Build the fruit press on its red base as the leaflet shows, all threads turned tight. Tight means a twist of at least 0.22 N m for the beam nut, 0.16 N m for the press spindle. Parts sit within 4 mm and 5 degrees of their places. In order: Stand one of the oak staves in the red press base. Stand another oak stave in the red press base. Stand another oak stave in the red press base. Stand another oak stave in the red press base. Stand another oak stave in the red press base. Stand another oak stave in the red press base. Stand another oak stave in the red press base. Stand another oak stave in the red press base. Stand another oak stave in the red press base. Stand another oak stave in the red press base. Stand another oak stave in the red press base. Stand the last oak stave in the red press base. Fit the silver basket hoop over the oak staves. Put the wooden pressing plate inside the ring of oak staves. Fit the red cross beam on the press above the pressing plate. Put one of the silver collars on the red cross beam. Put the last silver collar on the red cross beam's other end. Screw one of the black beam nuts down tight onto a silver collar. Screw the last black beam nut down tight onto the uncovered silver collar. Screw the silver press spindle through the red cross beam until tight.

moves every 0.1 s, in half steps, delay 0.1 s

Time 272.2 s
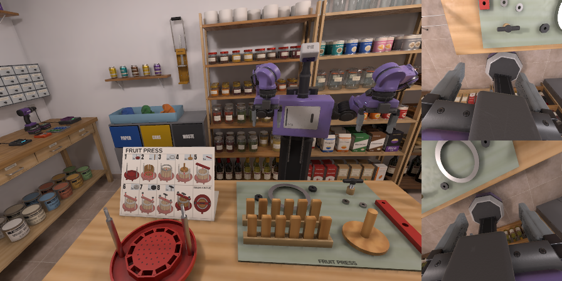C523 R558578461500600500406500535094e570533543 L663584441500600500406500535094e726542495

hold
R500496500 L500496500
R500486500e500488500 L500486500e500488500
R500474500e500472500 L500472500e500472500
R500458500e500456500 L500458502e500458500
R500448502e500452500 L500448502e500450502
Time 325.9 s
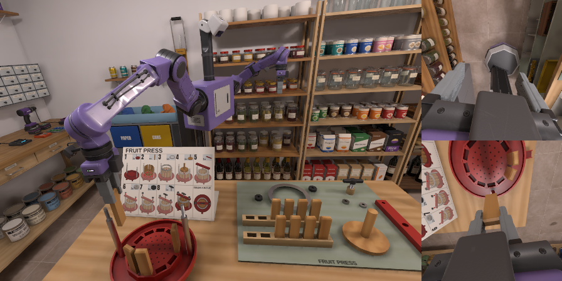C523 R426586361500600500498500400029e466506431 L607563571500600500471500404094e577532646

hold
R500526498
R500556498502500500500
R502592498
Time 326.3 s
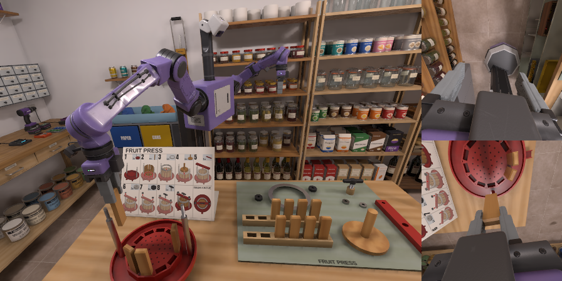C523 R427587361500600500498500400029e466506431 L607563572500600500471500404094e577532646

R502610498
R500610500e496544470
R498598500
R500574502
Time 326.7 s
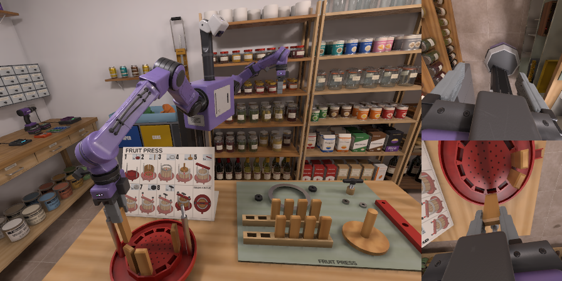C523 R427606361500600501498501400029e464513426 L607563571500600500471500404094e577532646

R500556502
R500544502
R500540500
R500526500
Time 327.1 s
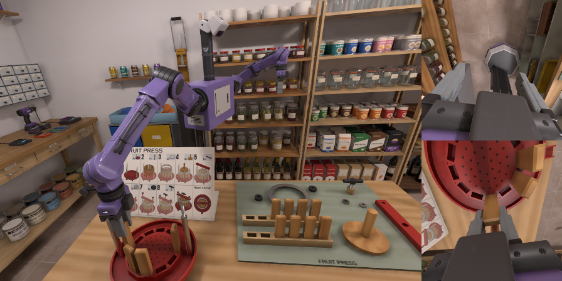C523 R427618361500600501498501400029e463519422 L607563571500600500471500404094e577532646

hold
hold
R500502500500500500513
hold
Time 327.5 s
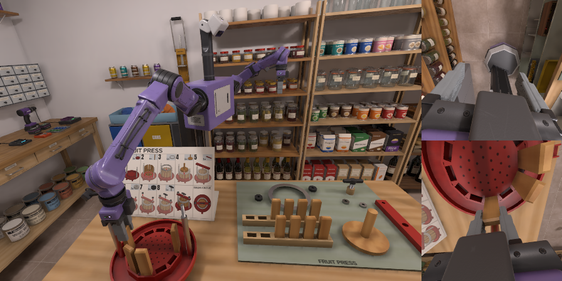C523 R427621361500600500498500400029e462521422 L607563572500600500471500404094e577532646

hold
hold
R500494500
R502468502
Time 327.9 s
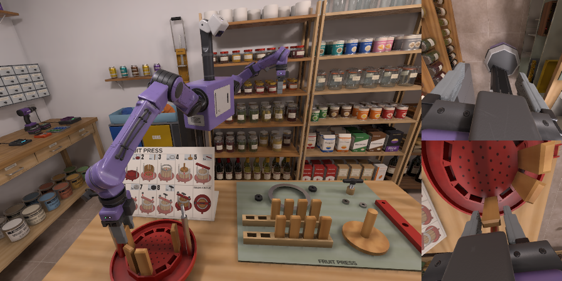C523 R427622361500600501498501400042e462521421 L607563571500600500471500404094e577532646

R508442506
R542438522498502500500
R578454544
R606474556500502500500e580440540
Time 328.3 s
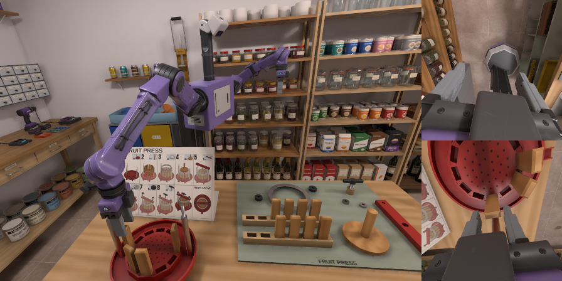C523 R429614362500600500498500400042e465515424 L607563571500600500471500404094e577532646

R616488556502502500497
R622498544502504500500
R626500532
R628500522
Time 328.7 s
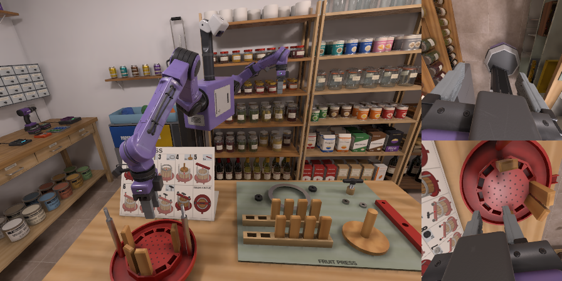C523 R450610372500600499496499400039e480505432 L607563572500600500471500404094e577532646

R630500516502502500500
R632498508e570502526
R632498504502504498500e568508524
R630498500
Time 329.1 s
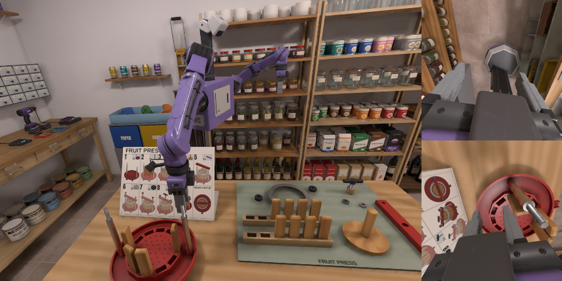C523 R474610375499600500494500400039e493503438 L607563571500600500471500404094e577532646

R630500498500502498500
R628498494500502500500
R628498494500502500500
R630498492500502498500e552528514
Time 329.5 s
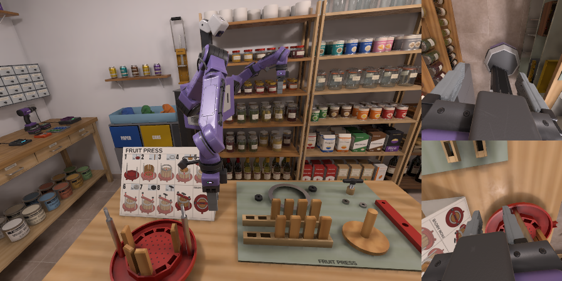C523 R498609375499600500492500400039e504505443 L607563571500600500471500404094e577532646

R630500492500502498497e550532512
R630498492500502498500e548536508
R630500492500504498500
R628508492
